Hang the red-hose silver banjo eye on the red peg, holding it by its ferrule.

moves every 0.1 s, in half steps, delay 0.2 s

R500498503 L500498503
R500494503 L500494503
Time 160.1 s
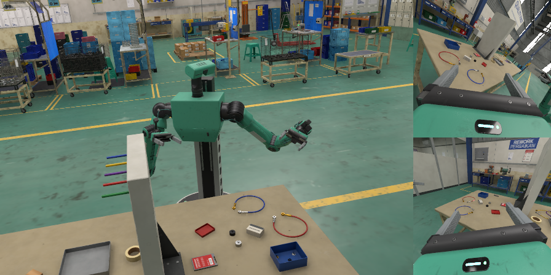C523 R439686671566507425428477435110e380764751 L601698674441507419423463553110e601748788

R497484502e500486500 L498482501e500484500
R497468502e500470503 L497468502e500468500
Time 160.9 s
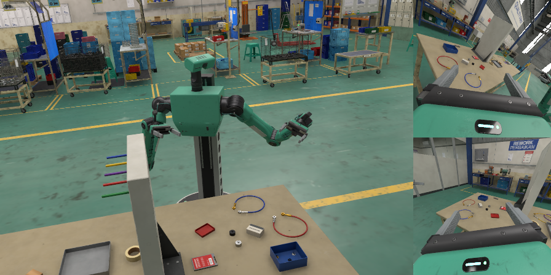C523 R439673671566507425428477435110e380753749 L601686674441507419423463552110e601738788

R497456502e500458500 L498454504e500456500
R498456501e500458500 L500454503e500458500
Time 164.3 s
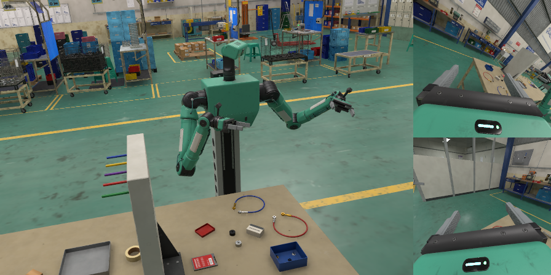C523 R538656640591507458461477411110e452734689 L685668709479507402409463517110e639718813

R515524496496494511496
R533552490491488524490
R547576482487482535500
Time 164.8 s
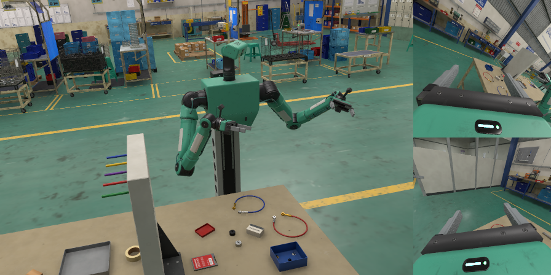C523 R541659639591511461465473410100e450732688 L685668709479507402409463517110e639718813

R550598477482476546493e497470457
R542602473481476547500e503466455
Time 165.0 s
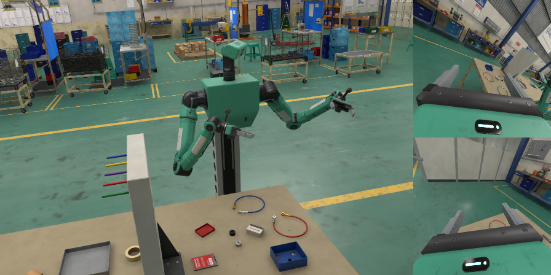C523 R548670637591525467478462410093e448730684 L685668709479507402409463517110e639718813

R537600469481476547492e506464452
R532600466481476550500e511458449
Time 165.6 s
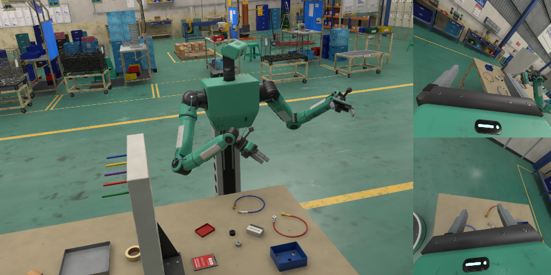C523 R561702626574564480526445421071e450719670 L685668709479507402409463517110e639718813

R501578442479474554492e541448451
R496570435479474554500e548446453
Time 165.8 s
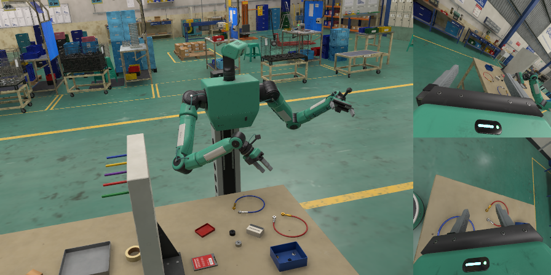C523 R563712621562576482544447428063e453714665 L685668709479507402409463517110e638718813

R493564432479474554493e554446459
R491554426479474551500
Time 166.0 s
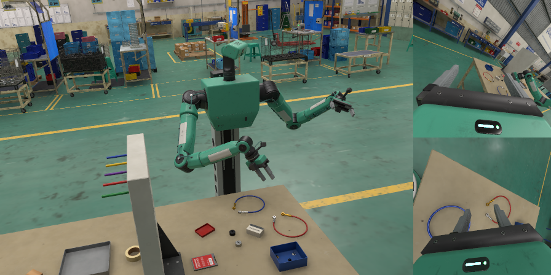C523 R563721615548586481561452437055e457708660 L685668709479507402409463517110e638718813

R492546423479472551492
R491538419477474553500
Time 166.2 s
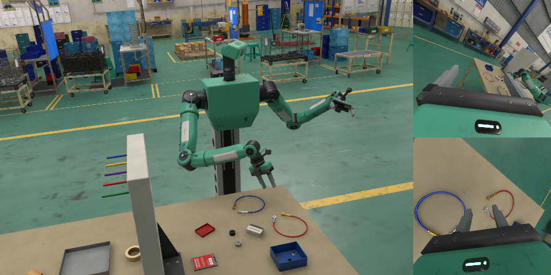C523 R562728608532592478575461446048e462703655 L685668709479507402409463517110e639718813

R492528420479474551496
R495518431483478543500
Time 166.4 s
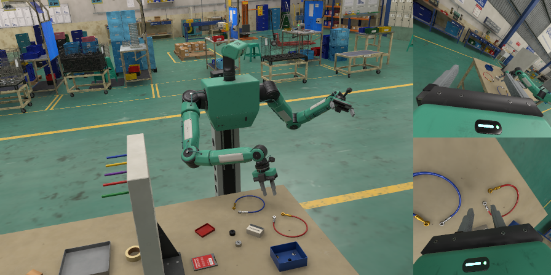C523 R562733600517595474586473457040e468697652 L685668709479507402409463517110e638718813

R495510448487484533500
R497504472491492517500
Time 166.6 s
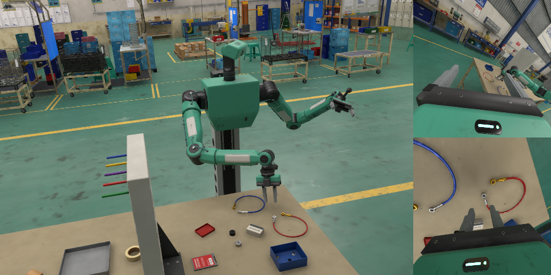C523 R561737591502595468594487467036e476691649 L685668709479507402409463517110e638718813

hold
hold
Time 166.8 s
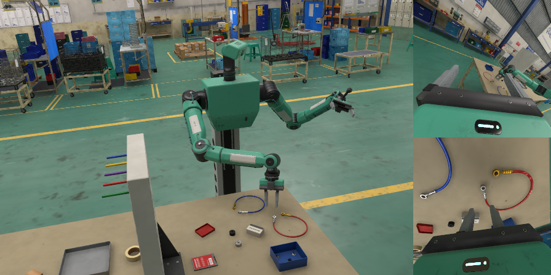C523 R561738585492593464596498473036e482687648 L685669709479507402409463517110e638718813

hold
hold
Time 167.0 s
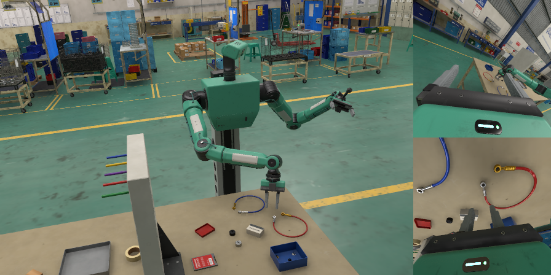C523 R561738583489592462597501475036e483686648 L685668709479507402409463517110e638718813

R498498501
hold
R497496502
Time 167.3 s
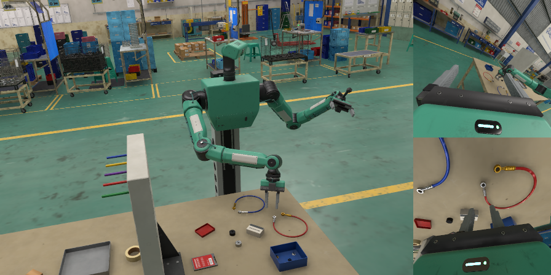C523 R561738584490592462597500474036e483686648 L685668709479507402409463517110e638718813

hold
hold
hold
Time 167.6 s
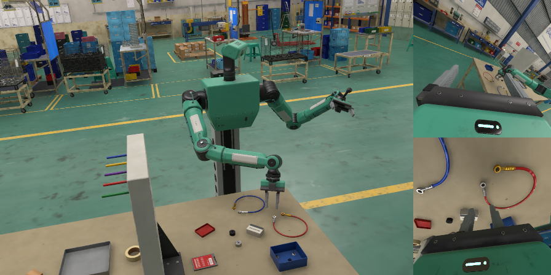C523 R561738584490592462597500474036e483686648 L685668709479507402409463517110e638718813

R501520494
R505544486e527516512
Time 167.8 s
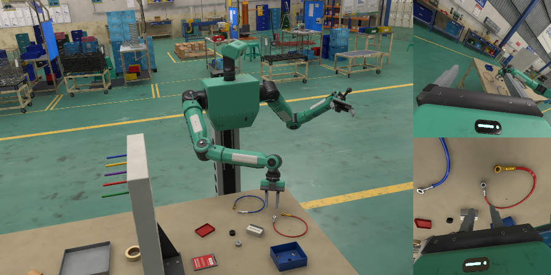C523 R560738584490592462597500474036e483686648 L685668709479507402409463517110e638718813

R507558482e536520518
R507556482
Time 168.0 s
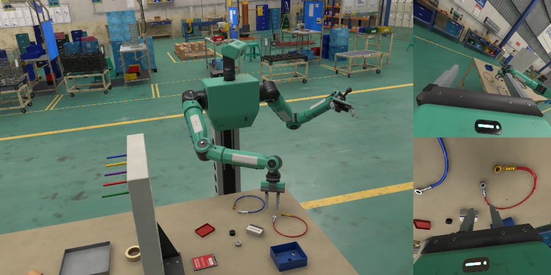C523 R561741583490592462597500474036e484686648 L685668709479507402409463517110e638718813

R504546489
R502536499
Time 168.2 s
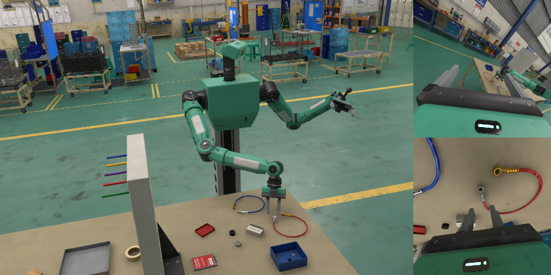C523 R562747580490592462597500474036e487688650 L685668709479507402409463517110e639718813

R501526504
R499520506
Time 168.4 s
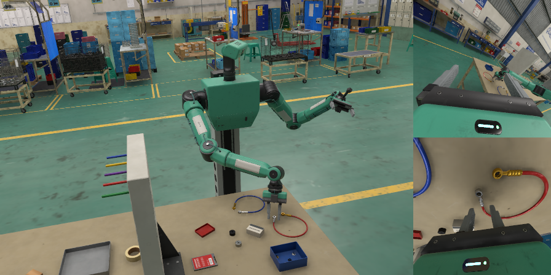C523 R562752579489592462597500474036e490690652 L685668709479507402409463517110e638718813

R499512506
hold
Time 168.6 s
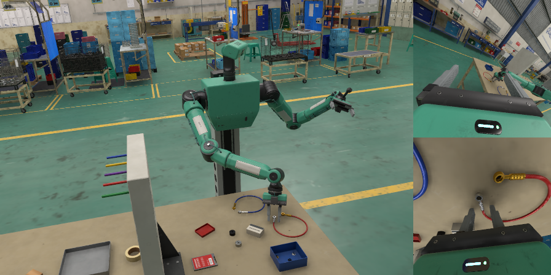C523 R563755580490592462597500474036e491690652 L685668709479507402409463517110e638718813

hold
R497498502500498500464
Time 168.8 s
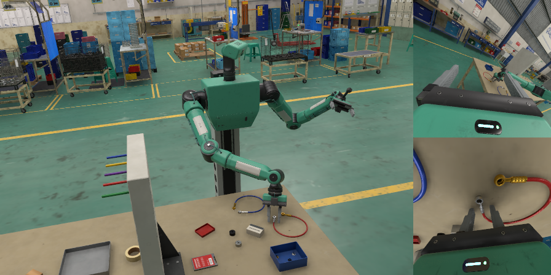C523 R563756580490592462597500474036e491691653 L685668709479507402409463517110e638718813

hold
hold
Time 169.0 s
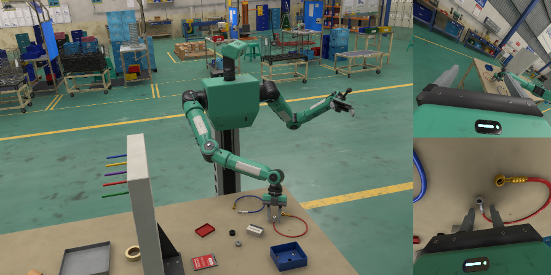C523 R563756580490592462597500474032e491691653 L685668709479507402409463517110e638718813

R498498501
hold
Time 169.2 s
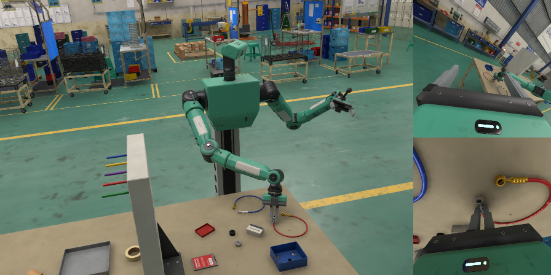C523 R563756580490592461597500475009e491691653 L685668709479507402409463517110e638718813

hold
R498476501
R498454501500502500500
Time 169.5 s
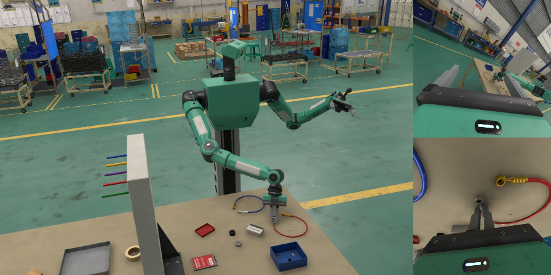C523 R563756580490592462597500475009e491691653 L685668709479507402409463517110e638718813

R494430502502508499500
R491420504503514498500
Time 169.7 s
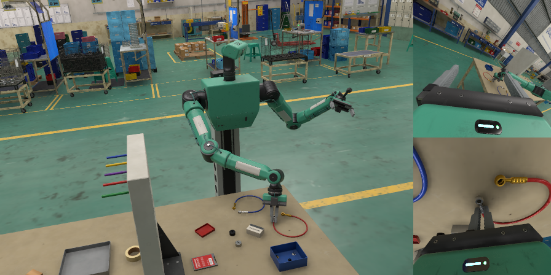C523 R563755580490592462597500475009e491691652 L685668709479507402409463517110e638718813

R485410507503524498500e495472486
R482408509505532496500e500472487
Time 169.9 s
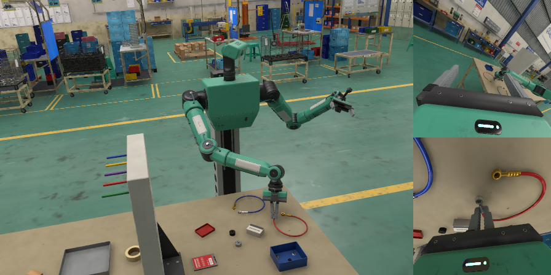C523 R563751580490592462597500474009e489688651 L685668709479507402409463517110e638718813

R480406510506536498500e506466488
R479404509506538498500e507456487
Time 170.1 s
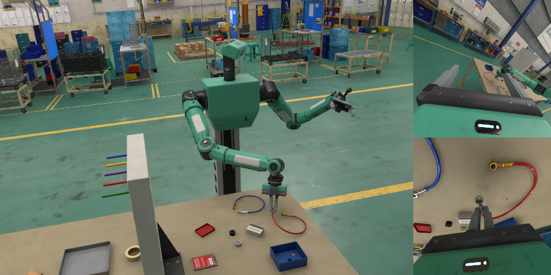C523 R561739581488592464594499466009e488685649 L685668709479507402409463517110e638718813

R480404510506538495500e503444480
R479404511508538494500e498442481
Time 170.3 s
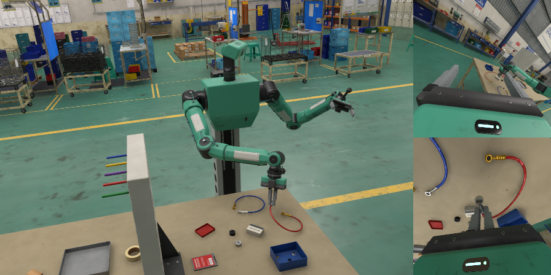C523 R559730582484593468589499454009e488682648 L685668709479507402409463517110e638718813

R474404512508538494500e498448484
R473402513507538492500e486444485
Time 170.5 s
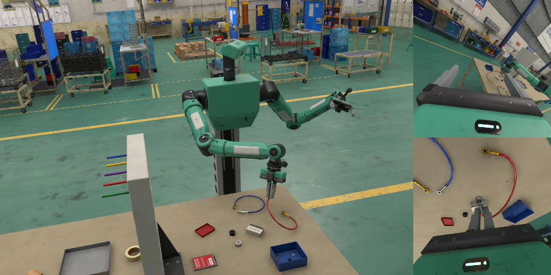C523 R558720583482594472582499442009e487677646 L685668709479507402409463517110e638718813

R471402515507536490500e478434481
R469402516509536488500e471424482
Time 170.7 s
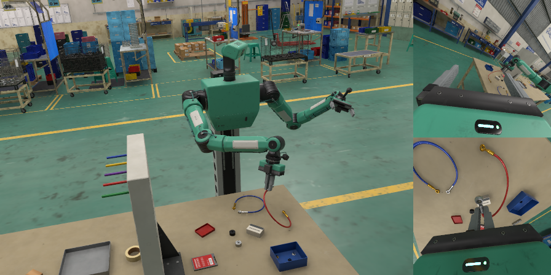C523 R555710584481595477573499431009e486671644 L685668709479507402409463517110e638718813

R465404517509536488500e467420483
R465404517507534487500e455414487
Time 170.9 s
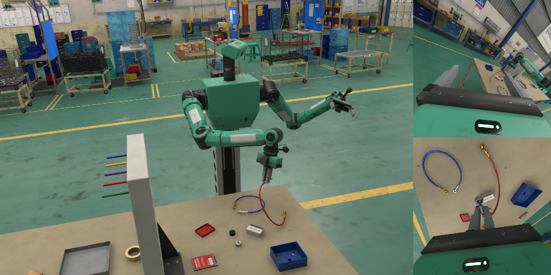C523 R553700585482597482563498423009e484665642 L685668709479507402409463517110e638718813

R463406518508534484500e450414491 Le503502498
R459406519508534484500e442412497
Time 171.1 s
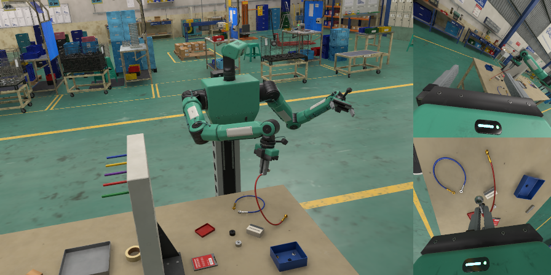C523 R550690587484598487552497415009e479657640 L685668709479507402409463517110e638718813

R451414522507534482500e434420500
R445418524507534480500e419422506
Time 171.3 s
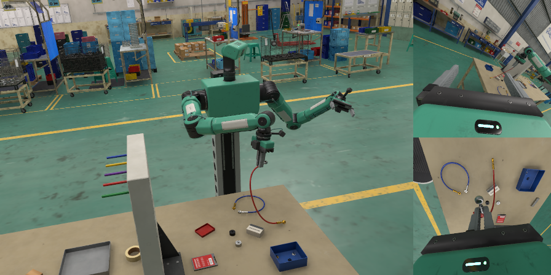C523 R546681588488599491541497409009e474648639 L685668709479507402409463517110e639719813

R438428527506532478500e410438511
R432432530503532478500
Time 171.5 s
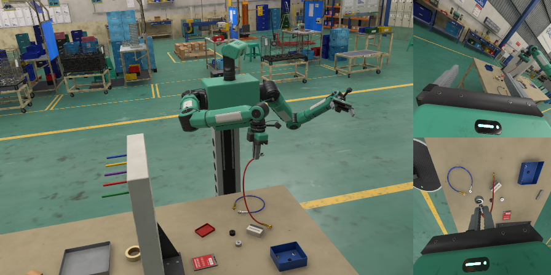C523 R542671591493600494530497405009e466639639 L685668709479507402409463517110e638718813

R422440532503532478500
R414444533502530476500
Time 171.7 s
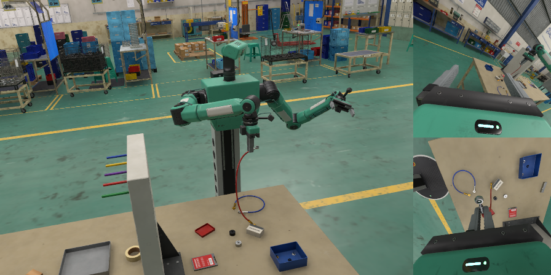C523 R536664593500600497518497402009e457632640 L685668709479507402409463517110e638718813

R410450534501528474500
R407458536499528476500
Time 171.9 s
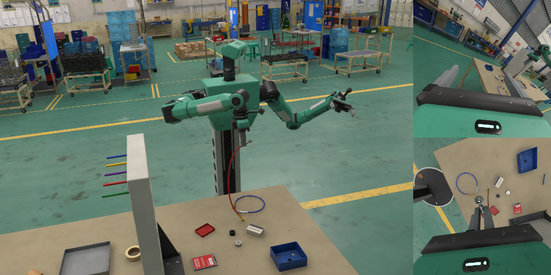C523 R528658596508600497506496400009e446631642 L685668709479507402409463517110e638719813

R404464539499528476500
R402466537496528475500
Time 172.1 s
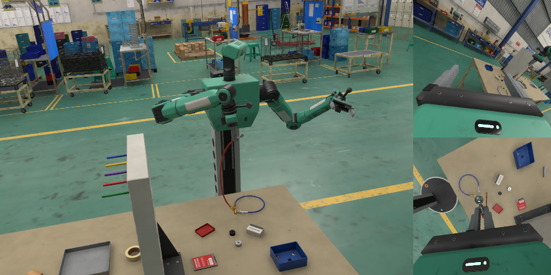C523 R519652600517598495496496400009e433631645 L685668709479507402409463517110e638719813

R400470537496526475500
R398472538495524476500
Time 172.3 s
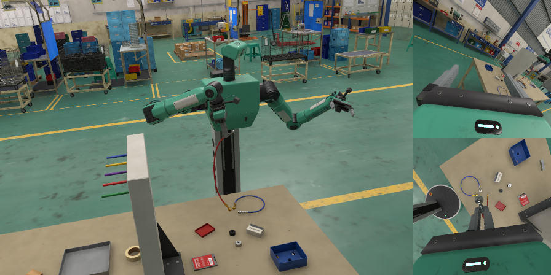C523 R509649604525597493485496401009e421633650 L685668709479507402409463517110e638719813

R400476537495524476500
R400478537493524475500
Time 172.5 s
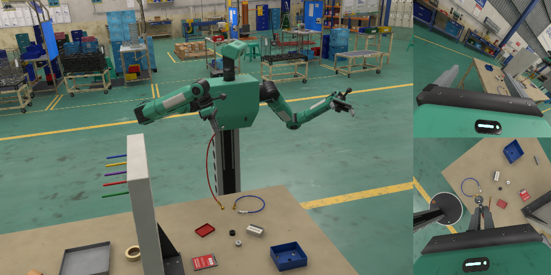C523 R499645607532594488475496403009e409635656 L685668709479507403409463517110e638719813

R398480535492524476500
R397482536490522477500
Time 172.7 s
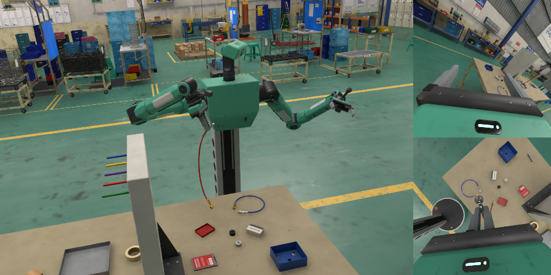C523 R489643611539590483466496406009e398638665 L685668709479507403409463517110e639719813

R397484536489522479500
R397488536489522479500
